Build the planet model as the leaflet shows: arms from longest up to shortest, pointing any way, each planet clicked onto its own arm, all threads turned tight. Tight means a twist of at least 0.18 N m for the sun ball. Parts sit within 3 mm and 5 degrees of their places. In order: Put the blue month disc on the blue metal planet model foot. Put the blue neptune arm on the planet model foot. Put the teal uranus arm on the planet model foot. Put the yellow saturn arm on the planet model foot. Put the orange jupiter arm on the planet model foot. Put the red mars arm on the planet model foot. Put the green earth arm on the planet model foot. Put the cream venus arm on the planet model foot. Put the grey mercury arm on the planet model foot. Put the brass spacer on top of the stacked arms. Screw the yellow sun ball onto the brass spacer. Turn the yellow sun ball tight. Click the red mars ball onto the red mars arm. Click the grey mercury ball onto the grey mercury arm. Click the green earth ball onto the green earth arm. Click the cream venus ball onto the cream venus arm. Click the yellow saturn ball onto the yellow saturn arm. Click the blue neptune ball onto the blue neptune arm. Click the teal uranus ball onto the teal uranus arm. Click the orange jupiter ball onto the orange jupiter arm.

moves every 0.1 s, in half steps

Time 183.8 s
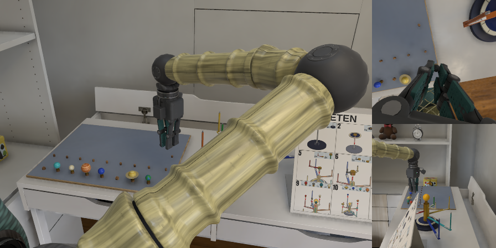C527 R491630476499600500577500436012e562547384

R597468513500494498500e533516455
R597468511500494500500e529516457
R597468511500494500500e527516461
R595468511500494498500e522516466
R589470512500494498500e517512472
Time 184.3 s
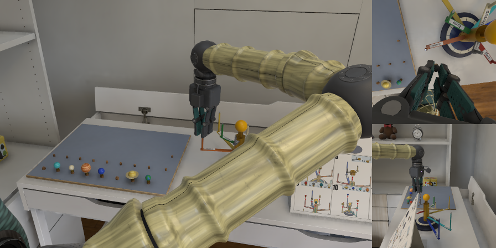C527 R518622479499600500580501441012e570552372

R570476508e512508481
R548484505e507504489
R522492504e502502496
R506498503500500498500
hold
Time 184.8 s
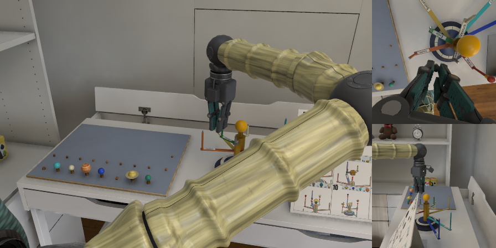C527 R527619480500600500581500441012e572554369

hold
hold
hold
R496498500
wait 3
R515500494
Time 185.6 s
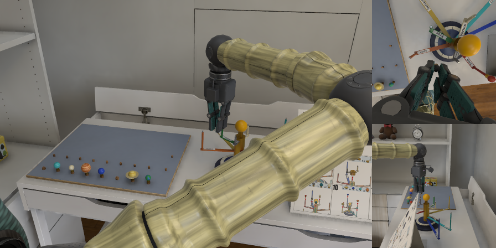C527 R527619480500600500581500441012e572554369

R529500489
R540500486502500498500
R540500488
R533502490
R527504491500500498500
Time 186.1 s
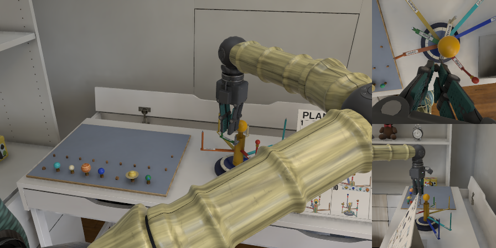C527 R537619477500600501581500441012e576556363

R515510494e509516491
R504512496e506514497
R500514500
R500510502
R498506500
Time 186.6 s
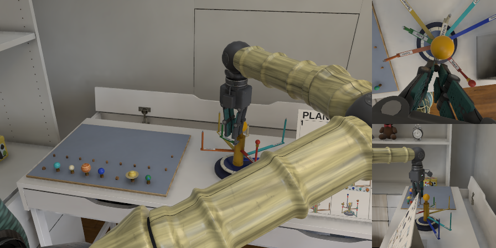C527 R539622477501600501581500441012e577559362

hold
hold
R500498500
R500494500
hold
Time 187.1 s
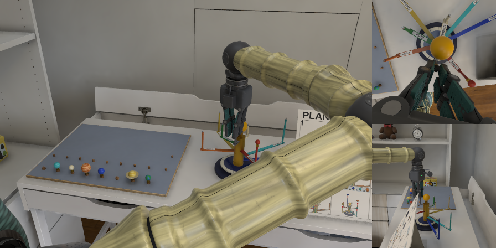C527 R539622477501600501581500441012e577559362

R498500500
R498506500
R500508500
R500506500
hold
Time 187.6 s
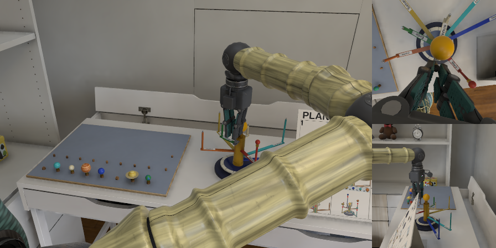C527 R539623477501600501581500442012e577559362

hold
hold
R498506500
R498512500
R498518500
R500522500
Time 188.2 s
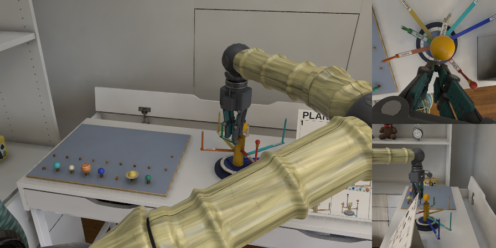C527 R539623477502600502581500441012e577559362

R500524500
hold
hold
hold
R500508500
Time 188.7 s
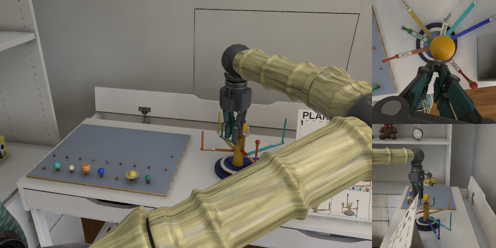C527 R539624477502600502581500441011e577559362

R500498500
R500496500
R498496500
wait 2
R498496500500500500513
hold
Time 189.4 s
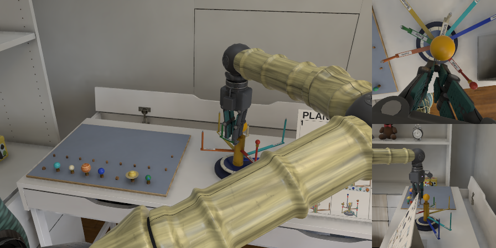C527 R539624477501600501581500441013e577559362

hold
hold
hold
hold
R498482500
R490466499500502500508e498494500
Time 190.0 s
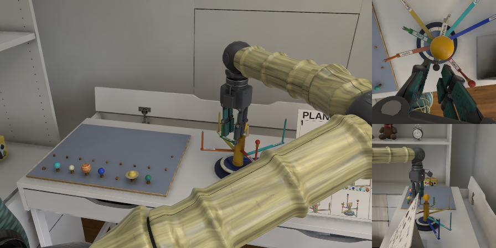C527 R539621477501600501581500441025e577558362

R456468495500508500500e493488507
R423486489500514500500e486478515
R403506489500518500500e481474522
R397522486500522500500e480480530
R399534486500524500500e480482532
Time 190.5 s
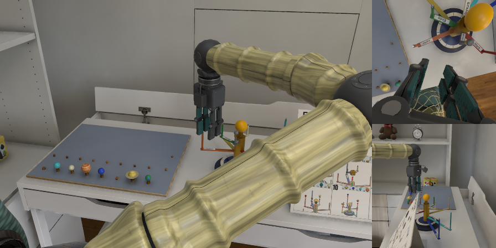C527 R517621474502600501571500429033e573553367

R401540489500526502500e476480537
R403544489500526502500e473480543
R403546489500524502500e470482547
R403548487500524502500e468484549
R405552487500524502500e466486550
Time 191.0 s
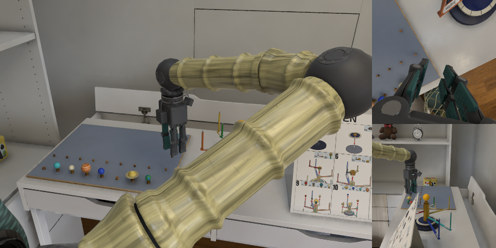C527 R490634470501600500552500415033e565547379

R411556490500524502500e464490554
R421558491500520502500e464494554
R444554494500512502500e475500541
R468542496e487506527
R486524496500502502500
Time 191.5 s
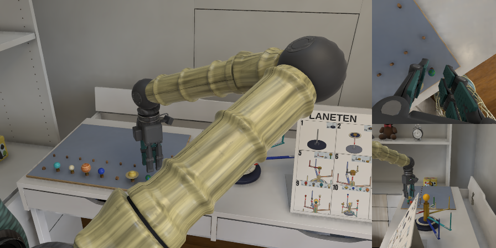C527 R475646468501600500541500409033e556546391

R496508500
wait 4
R500500500
hold
R502500500
hold
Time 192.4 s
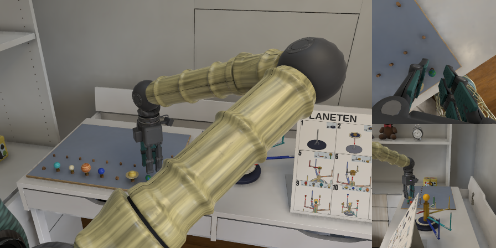C527 R475647468500600500541500409033e556546392

hold
hold
R498520500
R498542500
R498548500e500520516
R498538500
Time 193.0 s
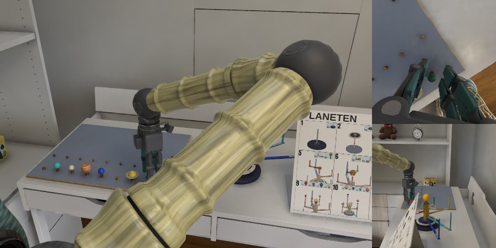C527 R475654468500600500541500409033e556549394

R498522500
R498506500
hold
R500500500500500500467
R500500500
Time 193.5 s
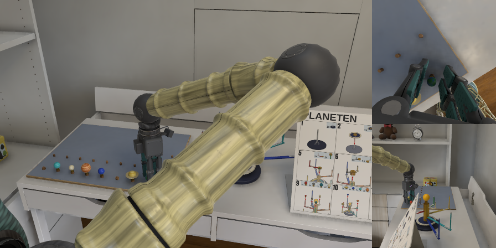C527 R475657468500600500541500409033e556550395

hold
hold
hold
hold
R500482500
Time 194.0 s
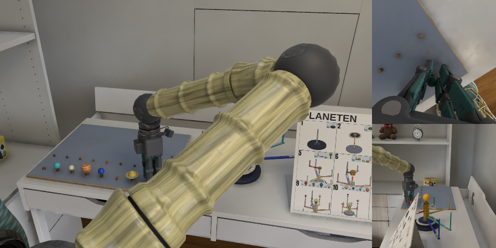C527 R475657468500600500541500409017e556550395

R500462500500498500500
R506434505502494500500e509484475
R517416512500488500500e512484469
R534408522500480500500e514484465
R548412534500474500500e514490469
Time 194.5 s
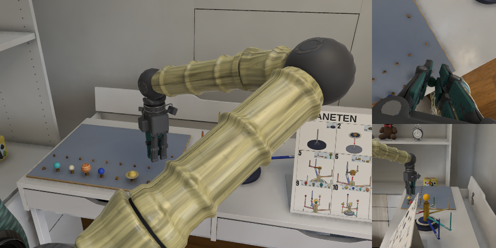C527 R480637472500600501551501414016e558546388

R563422544500472500500e515498476
R573436549498472498500e514506483
R580448553500472498500e511510491
R584458558500472498500e509510495
R588464558500472498500e506514503
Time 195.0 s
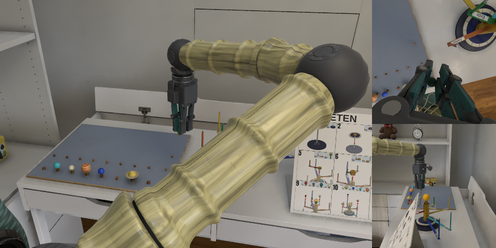C527 R502621486499600500572500431016e562547384

R590470561500470498500
R590476561500470498500
R590478561500472498500
R589486563502474498500e496518522
R586496558502476498500e495522526
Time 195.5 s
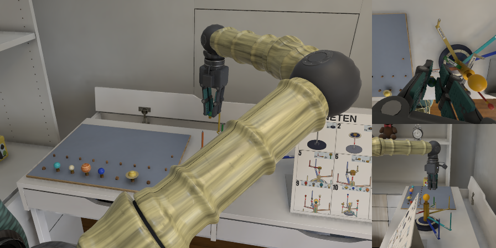C527 R526616503499600500588501452016e562551387

R565512544500486498500e496518522
R539520527
R515514514502498498500
R502506504
hold
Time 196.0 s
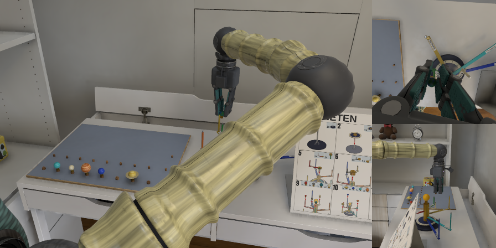C527 R534619508500600500590500457016e561554391

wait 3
R498498500
hold
hold
R499502490498500496500
R502506480499500494500
R502510484499500494500
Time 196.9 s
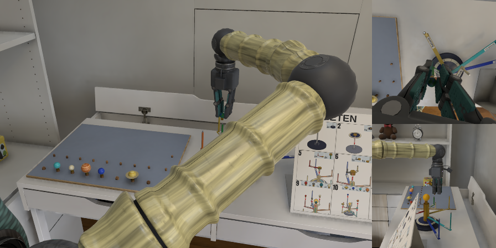C527 R534620505503600500590498457016e562553390

R501514492
R498516498
R498512500
R500506500
R498504500
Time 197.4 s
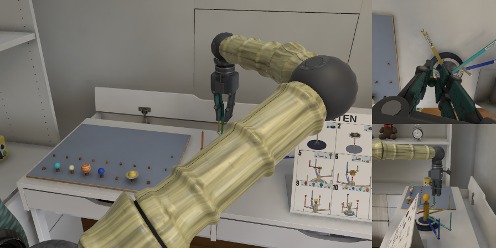C527 R535623505504600499590496457016e562554389

hold
hold
hold
hold
R498506500
R498512500
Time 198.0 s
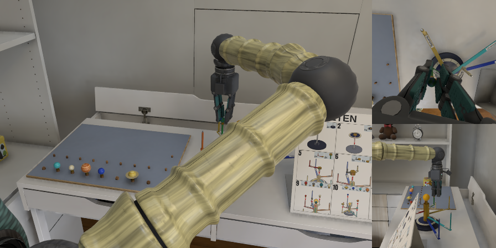C527 R535623505503600499590497457016e562554389

R498516498
R498522498
hold
hold
R498508498e504508498
R498496498e502504496
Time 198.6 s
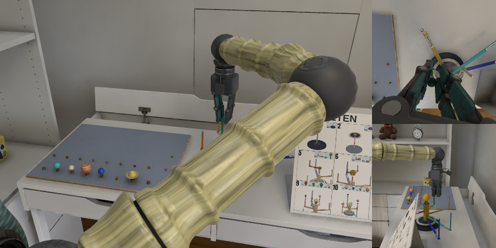C527 R535624505504600499590496457016e562554390

R498494498e502502496
hold
hold
hold
R496494500500500500513
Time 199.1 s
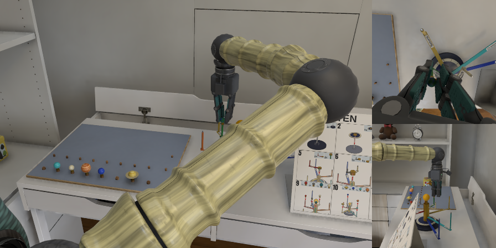C527 R535624505503600499590497457016e562555389

hold
hold
hold
hold
hold
hold
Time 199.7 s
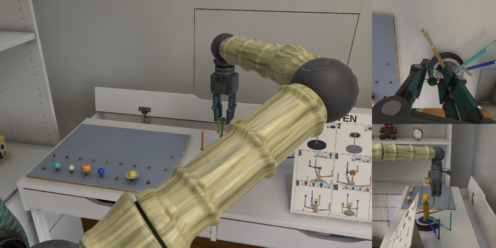C527 R534623505503600499590497457030e562555389

R496480500
R488464497500500498503
R455462491
R419474487500498500500e485480506
R399488486500496500500e484486512
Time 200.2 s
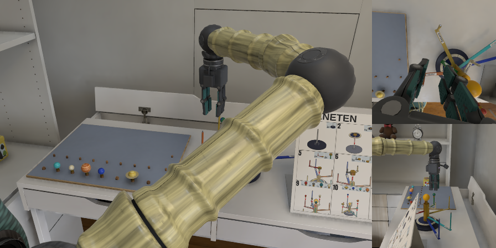C527 R525616503504600500590497457033e560550389

R393504484500496502500e480484518
R391512484500496502500e477484522
R391516484500496502500e475488525
R391520484500496502500e473488527
R393522482500496502500e471490529
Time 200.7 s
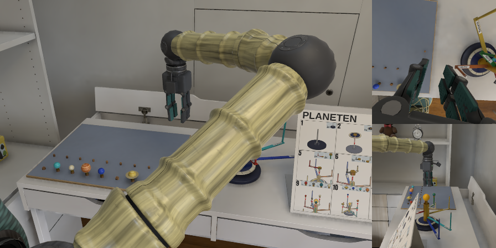C527 R493620498503600500592497461033e553546395

R395522482500494502500e468490533
R395524484e466492536
R393524484500496502500e461492538
R393524484500496502500e457492539
R395524484500496502500e455492541
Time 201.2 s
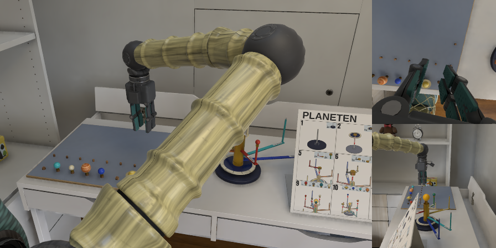C527 R467626494503600500594498465033e543543405

R395524484500496502500e451492541
R395524484500494502500e449494542
R395524484e447496542
R395526482500496502500e443498544
R395528484500494502500e439500543
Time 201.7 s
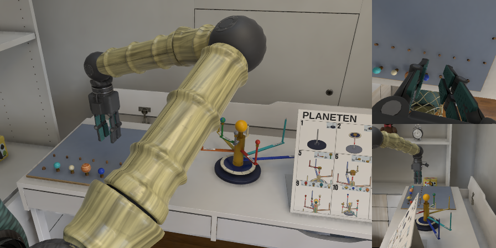C527 R435633489502600500595498469033e527541417

R397530484e435500543
R397532484500496502500e433504543
R401538485500496502500e433508543
R409542488e437512539
R435540491502498502500
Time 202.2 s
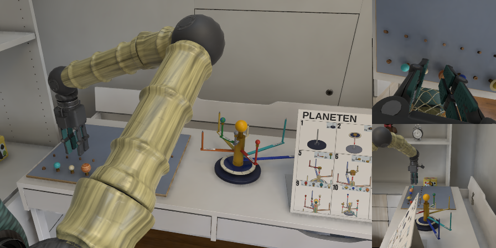C527 R411642485501600500596499472033e508543429

R460536493
R484520496
hold
hold
hold
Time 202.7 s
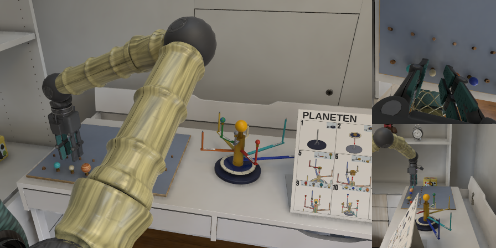C527 R406647484500600500596500473033e504544432

hold
hold
hold
R502500500
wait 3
R500520500
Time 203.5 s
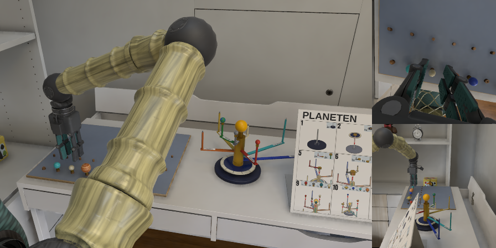C527 R406647484500600500596500473033e504544432

R500540500e496522514
R500548500
R500540500
R498522498
hold
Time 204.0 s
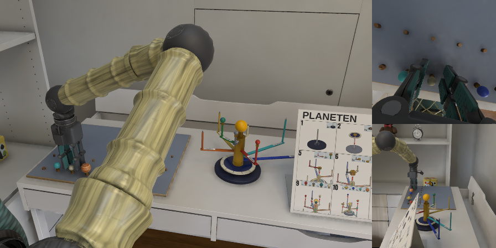C527 R406657484500600500596500473033e503549434

R500500500
R500498500500500500467
hold
hold
R500500500
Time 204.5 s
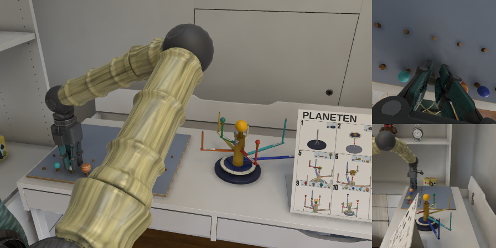C527 R406657484500600500596500473016e503548434

hold
hold
R500484500
R504466500e509490491
R516444502e522480480
R534430504e536472470
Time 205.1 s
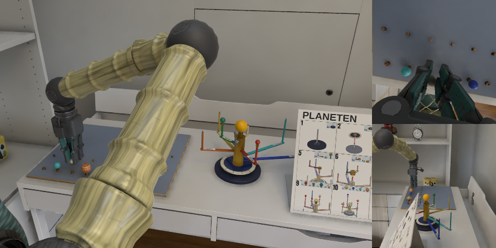C527 R408648485500600501596500473016e505546432

R558428507498502500500e551472462
R577436511498504500500e563480457
R589446512500504500500e568488455
R595454513500504500500e568492453
R597460513e566496455
